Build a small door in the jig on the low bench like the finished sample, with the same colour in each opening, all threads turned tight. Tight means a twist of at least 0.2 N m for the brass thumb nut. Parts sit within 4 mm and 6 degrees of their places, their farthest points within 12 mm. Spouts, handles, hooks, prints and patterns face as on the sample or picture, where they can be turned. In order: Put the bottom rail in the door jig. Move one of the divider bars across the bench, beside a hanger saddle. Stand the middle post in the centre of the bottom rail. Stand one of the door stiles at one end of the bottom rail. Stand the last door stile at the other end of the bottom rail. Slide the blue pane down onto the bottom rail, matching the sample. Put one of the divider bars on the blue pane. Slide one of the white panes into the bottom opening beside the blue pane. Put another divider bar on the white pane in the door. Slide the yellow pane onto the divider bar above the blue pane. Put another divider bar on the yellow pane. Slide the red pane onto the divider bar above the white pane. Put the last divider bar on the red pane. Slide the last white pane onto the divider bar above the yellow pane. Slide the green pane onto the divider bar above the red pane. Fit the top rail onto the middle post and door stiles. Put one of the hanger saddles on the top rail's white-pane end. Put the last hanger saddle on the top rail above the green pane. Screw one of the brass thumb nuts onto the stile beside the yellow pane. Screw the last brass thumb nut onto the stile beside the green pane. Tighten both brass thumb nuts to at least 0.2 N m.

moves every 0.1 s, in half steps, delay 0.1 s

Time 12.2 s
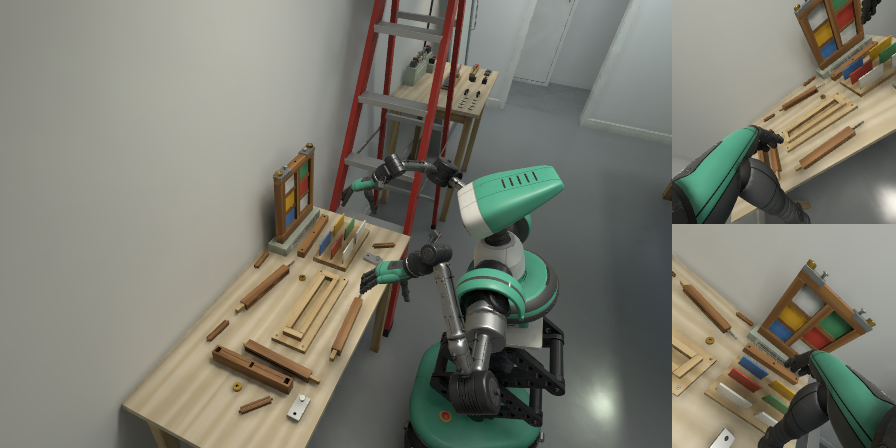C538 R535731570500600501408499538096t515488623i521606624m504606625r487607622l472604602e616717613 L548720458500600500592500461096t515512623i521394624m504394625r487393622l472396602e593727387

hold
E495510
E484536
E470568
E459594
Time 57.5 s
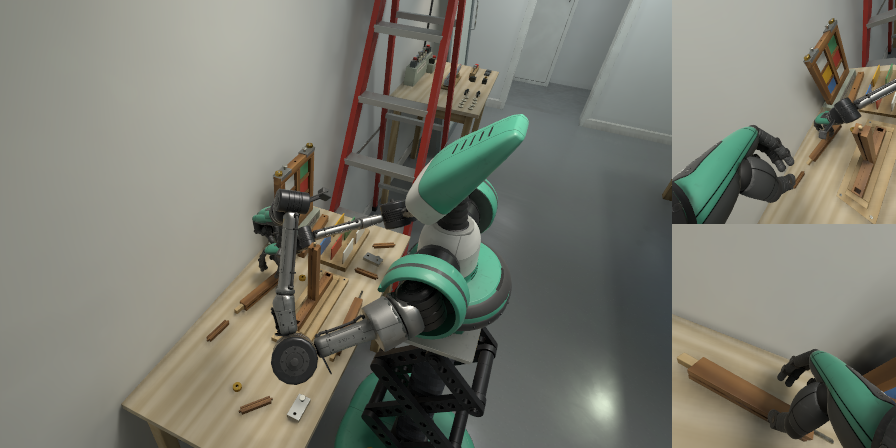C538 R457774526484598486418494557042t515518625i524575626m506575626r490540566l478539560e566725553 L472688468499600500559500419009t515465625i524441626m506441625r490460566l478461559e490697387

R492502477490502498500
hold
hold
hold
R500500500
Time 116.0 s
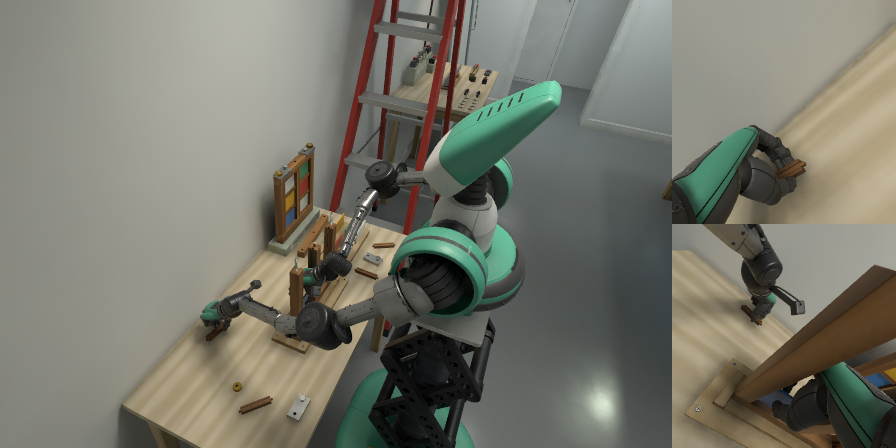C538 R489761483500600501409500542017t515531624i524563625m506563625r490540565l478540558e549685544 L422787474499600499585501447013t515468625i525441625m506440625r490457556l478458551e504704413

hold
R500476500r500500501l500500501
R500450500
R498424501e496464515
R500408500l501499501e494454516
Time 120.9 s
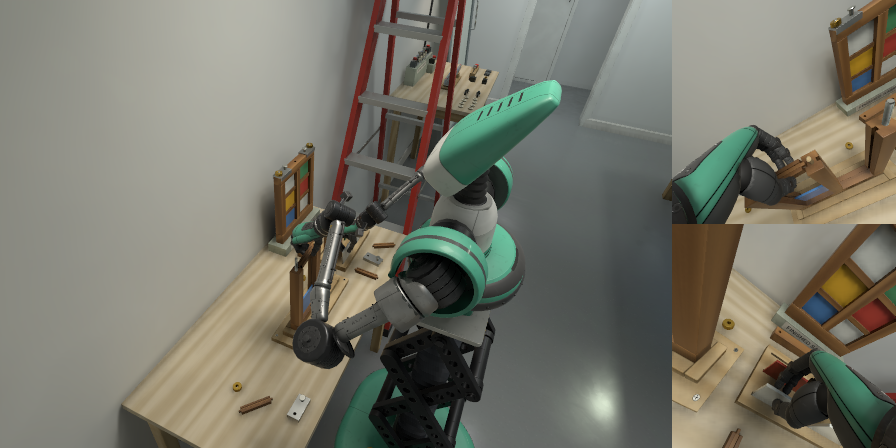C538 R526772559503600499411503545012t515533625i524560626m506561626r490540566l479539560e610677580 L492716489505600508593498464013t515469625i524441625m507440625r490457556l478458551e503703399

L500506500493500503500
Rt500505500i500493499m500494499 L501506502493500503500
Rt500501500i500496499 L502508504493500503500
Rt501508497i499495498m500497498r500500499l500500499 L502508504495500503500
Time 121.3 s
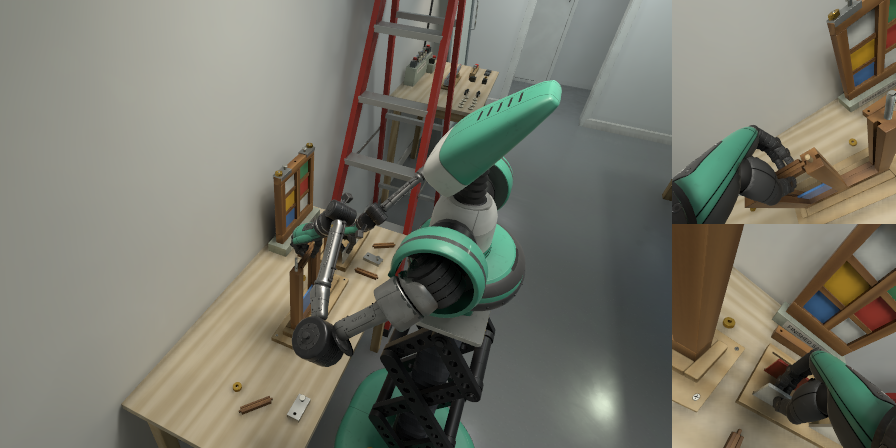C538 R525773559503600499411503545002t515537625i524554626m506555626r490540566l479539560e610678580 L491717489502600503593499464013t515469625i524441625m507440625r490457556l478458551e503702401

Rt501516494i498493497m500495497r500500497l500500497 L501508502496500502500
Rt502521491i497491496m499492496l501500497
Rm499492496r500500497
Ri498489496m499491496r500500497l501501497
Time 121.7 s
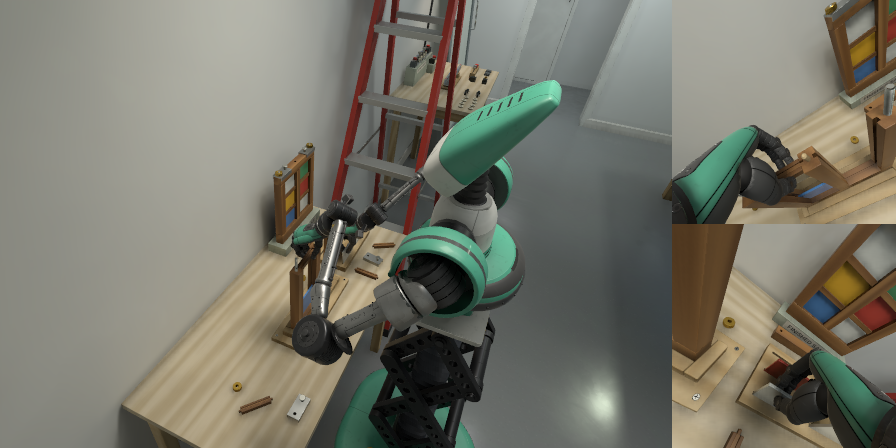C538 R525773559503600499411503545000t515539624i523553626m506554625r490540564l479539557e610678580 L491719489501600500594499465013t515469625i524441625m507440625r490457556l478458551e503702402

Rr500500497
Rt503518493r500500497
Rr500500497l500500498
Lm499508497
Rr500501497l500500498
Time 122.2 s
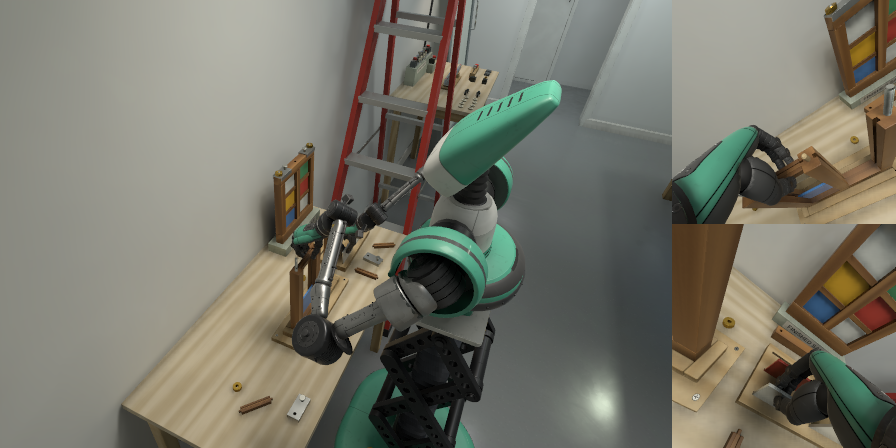C538 R525773559503600499411503545000t515538624i525553626m506554625r490540560l479540554e610678580 L491719490501600500593499465013t515469625i524441625m507440625r490457556l478458551e503702402

L500502500
L500518500499504503500
Rt502520492r499501499l500501499 L502538499499508503500
L502554499499508503500
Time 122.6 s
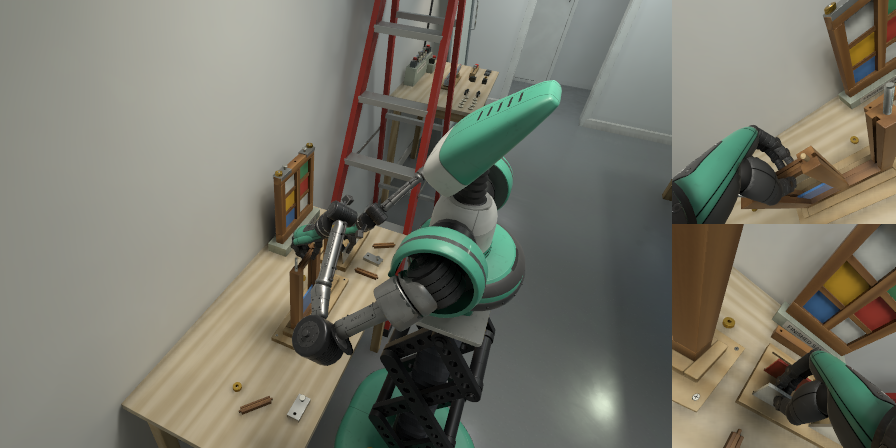C538 R525773559503600499411503545000t515538624i525552626m506554625r491541557l479540552e610678580 L491721490500600500593500463013t515469625i524441625m506440625r490457556l478458551e504703400

L500564500499506503500e511510477
Rr500501499l500501499e495494503 L500570500e512510479
L500572500
L500572500
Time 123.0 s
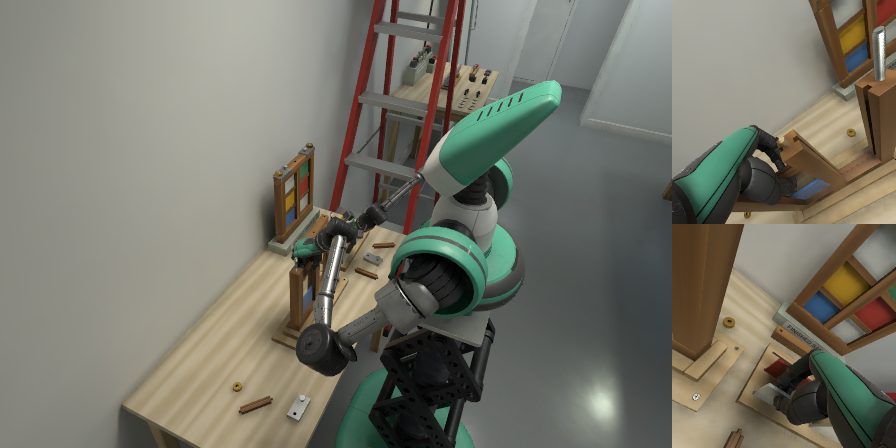C538 R526773559503600499411503545000t515538624i525553626m506554625r490541557l478541551e610677580 L491734489499600499591500459013t515469625i524441625m506441625r490457556l478458551e506705397

L500572500
L502564499
L500554500
L500540500
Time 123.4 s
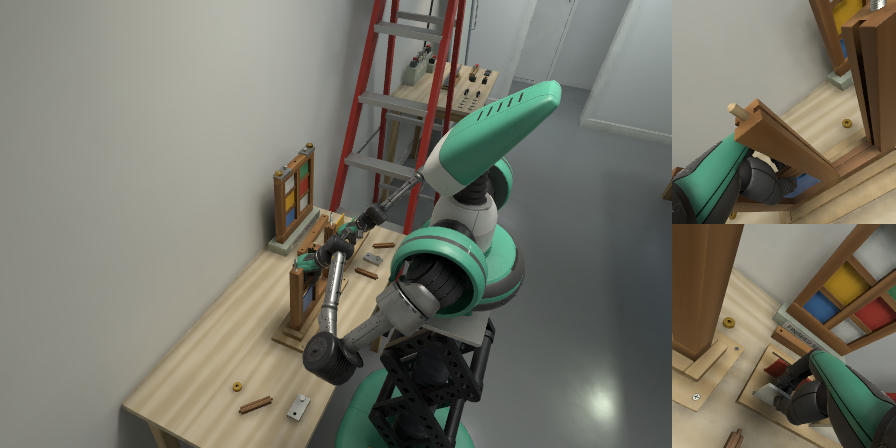C538 R525773559503600499411503545000t515538624i525553626m506554625r490542556l478542551e609677580 L491751489499600499591500459013t515469625i524441625m506441625r490457556l478458551e510710394

L500526500t502484495i499508497m499506498
L500512500t501495499i500503499m500502499
Lt500501500i500499500m500499500
Lt500501500
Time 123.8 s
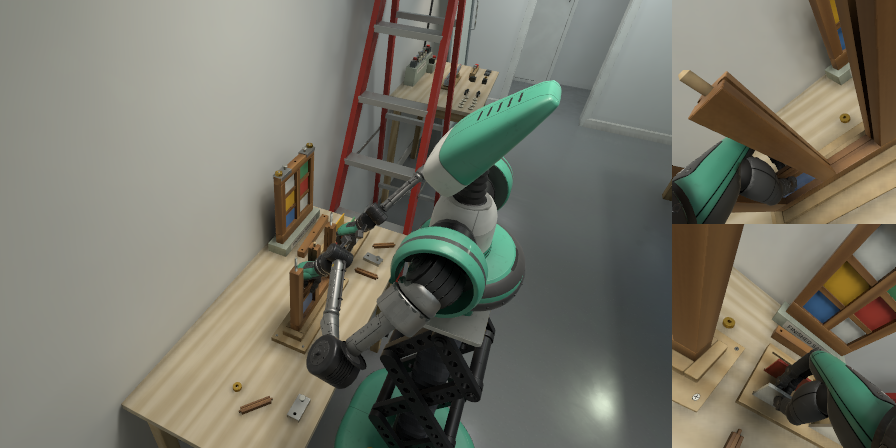C538 R525773559503600499411503545000t515538624i525553626m506554625r490542556l478542551e609677580 L491755489499600499591501459013t516469625i524441625m506440625r490457556l478458551e511710394

Lt500501500i499498500m500498500
Lt500502500i500498500m500497500
Lt500505500i500493500m500494500r500501501l500501501
Lt500506499i500492500m500493500r500500503
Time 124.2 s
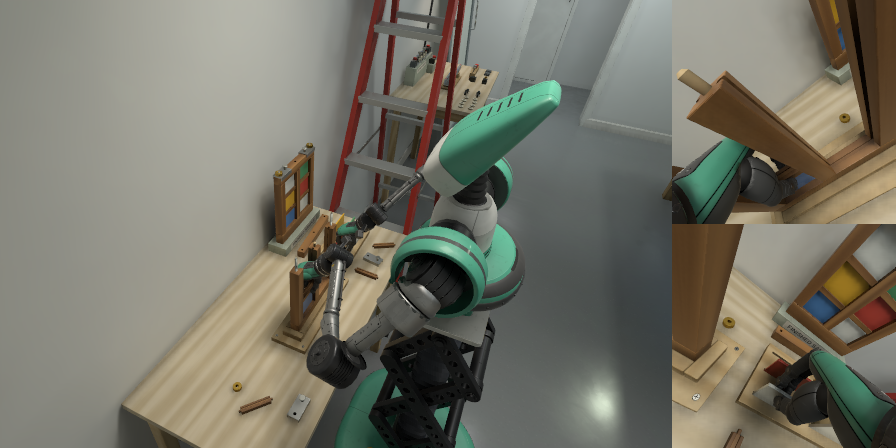C538 R525773559503600499411503545000t515538624i525553626m506554625r490542556l478542551e609677580 L491756489499600499591501459018t515471625i524439626m506438625r490457556l478458551e511710394

Lt500504499r500502506l500501504
Lm500497500r500501504l501503505
Lr500503504l501501506
Rt503520492i496489495m500492496r500501500 Lt500499500r500502503
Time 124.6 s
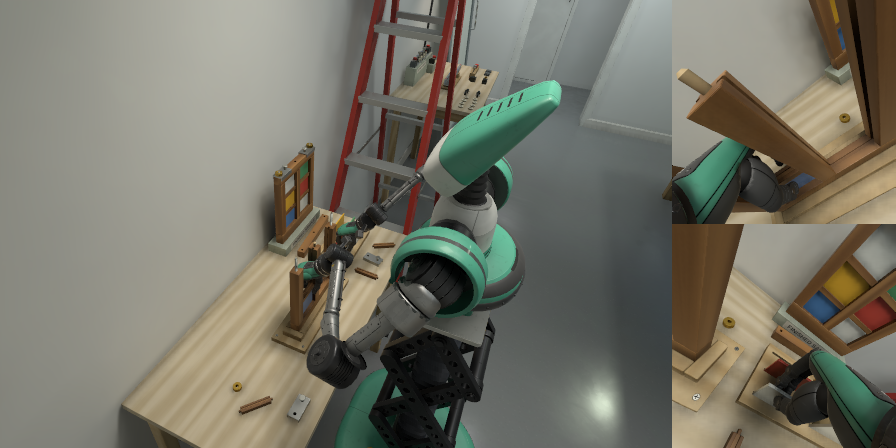C538 R525773559503600499411503545000t515538624i525553626m506554625r490542556l478542551e609677580 L491756489499600499591501459030t515476624i524431626m506431625r490459561l478460554e511710394

Lr500501503l500499503
Ll500500502
Lr500500502
Lr500499502
hold
R500494500 L500496500
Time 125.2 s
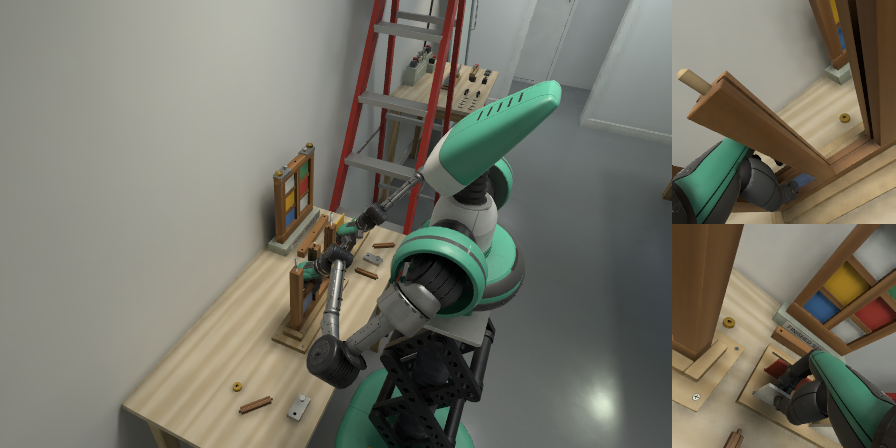C538 R525773559503600499411503545000t515538624i523553625m506554625r490543556l478542551e609677580 L491756489499600499591501459030t515476624i524431626m506431625r490460566l478461559e511710394

R499476498 L500476500
R495452498 L500450500e484486503
R480430494 L502424499e478480506
R464414490 L502408499e476478511
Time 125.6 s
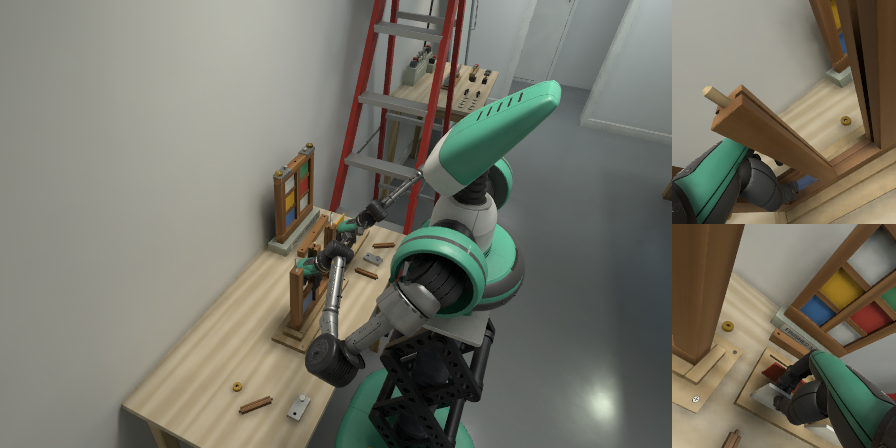C538 R525768558503600499411503545000t515538624i523553625m506554625r490543556l478542551e611675581 L491750489499600500591501459030t515476624i524431626m506431625r490460566l478461559e510709394

R455406484500498500500 L500400500
R451406477499498498500 L500400500
R451406468 L495402498
R452408463 L484410494504502498500
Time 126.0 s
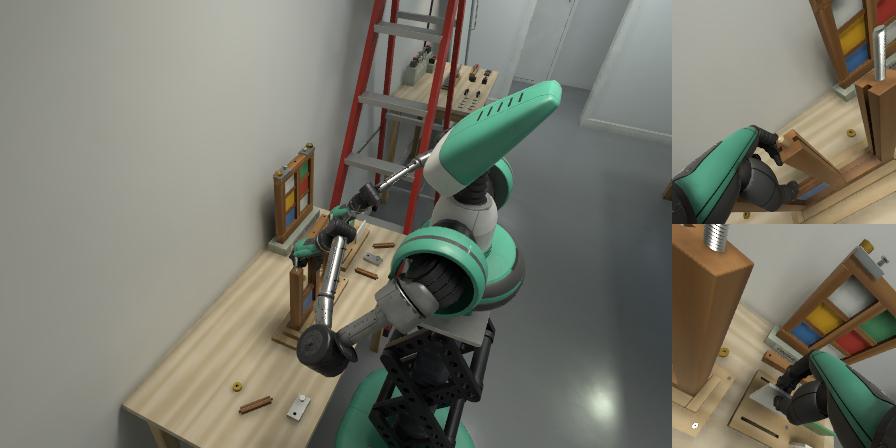C538 R516749555503600499411503545000t515538624i523553625m506554625r490543556l478542551e608670582 L491729489499600500591501459030t515476624i524431626m506431625r490460566l478461559e505704398

R454412455500498500500e451482499 L450442488511510495500
R456414448e446476499 L414480477515516490500
R455416442500498500500 L397504465519518489500
R458418438 L401516454521520488500e516476413
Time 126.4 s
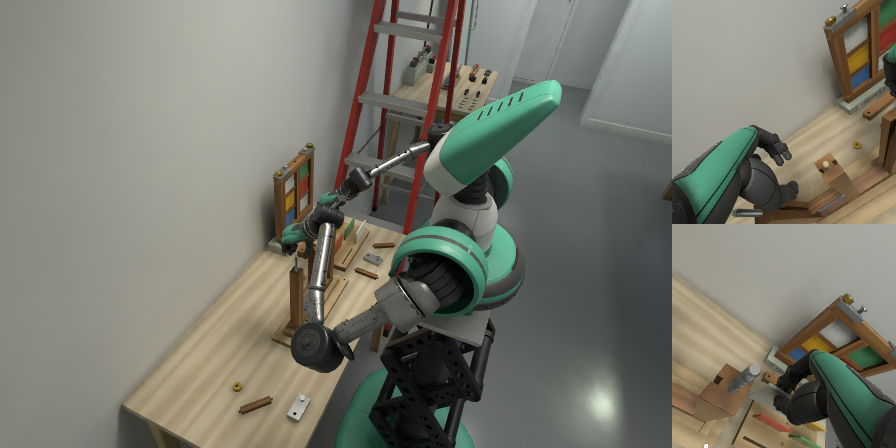C538 R505727544503600499410503544000t515538624i523553625m506554625r490543556l478542551e594665581 L479717486504600508588500452030t515476624i524431626m506431625r490460566l478461559e503699389

R462422434499498498500 L415530441519522489500
R465424430 L432544431517522490500
R469426426 L452558423514522493500
R477428423498498501500e434470472 L470564419511520495500
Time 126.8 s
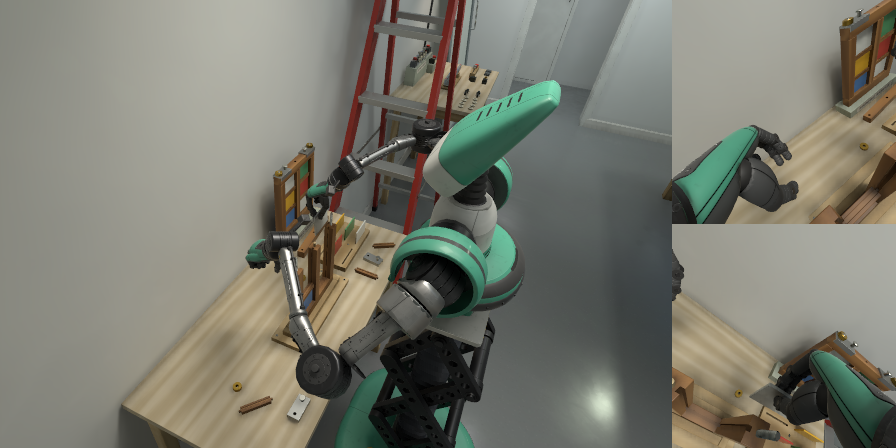C538 R497710530504600499410504543000t515538624i523553625m506554625r490543556l478542551e579661576 L462724474515597519579500438030t515476624i524431626m506431625r490460566l478461559e509694371

R489432417e439466469 L486568418505518497500
R503442417500498500500 L497570419502518499500
R530466433502498499500 L504570420500518500500
R550492456i498490496 L510572422498516501500
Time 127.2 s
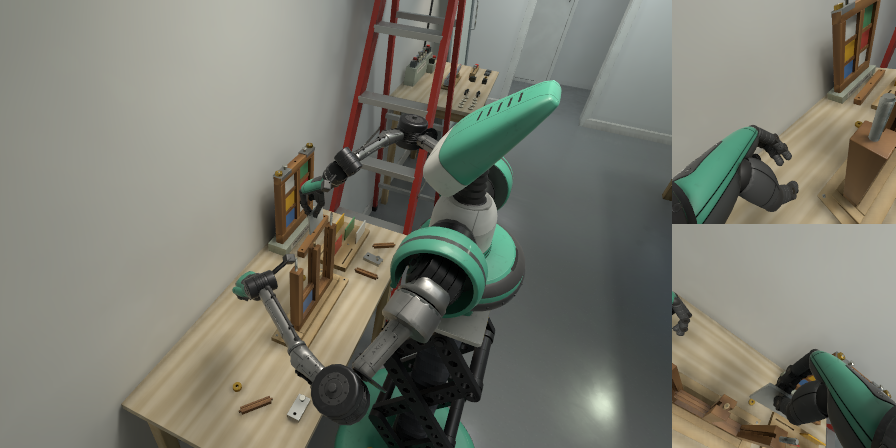C538 R495698514503600498409504542000t515538624i523553625m506554625r490543556l478542551e569656571 L460737458519596520570501429030t515476624i524431626m506431625r490460566l478461559e515690361

R537514480500498500500 L515570424497516504500
R511528499 L518570425494516507500
R497522504 L516572426493516508500
R498508501 L513572425491516509500
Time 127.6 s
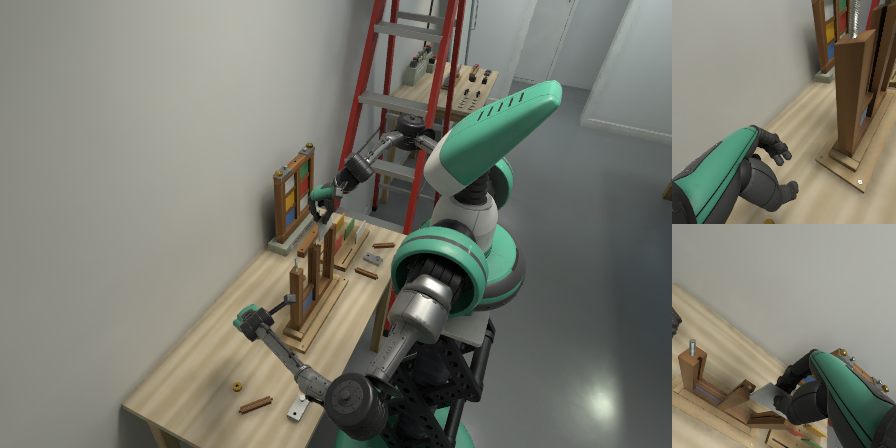C538 R501700508503600499409503541000t515539624i523553626m506554625r490543556l478542551e568657571 L463752441519597516561501420030t515476624i524431626m506431625r490460566l478461559e521685354

L512570423491516513500
L512570422492516515500
L506566424489516519500
L501562431489514519500
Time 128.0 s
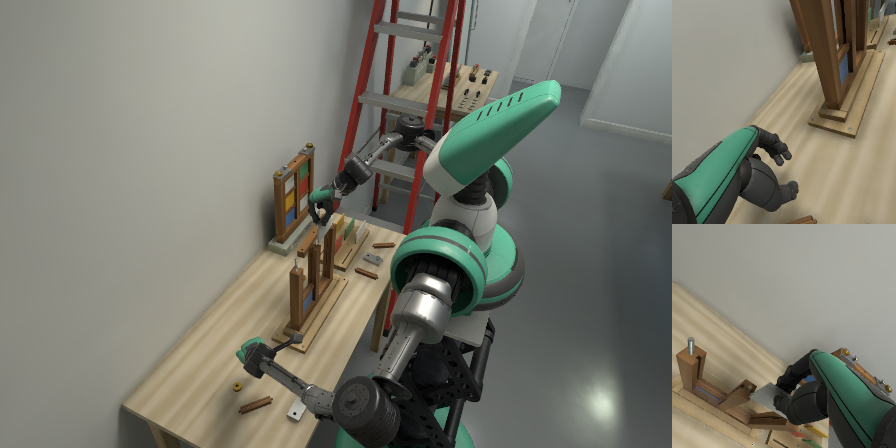C538 R501701508504600499409504541000t515539624i523553626m506554625r490543556l478542551e568657571 L465768424512599507551500414030t515476624i524431626m506431625r490460566l478461559e525682350

L498550444490512516500
L498534459493510512500
L499516478495506509500
L499506494
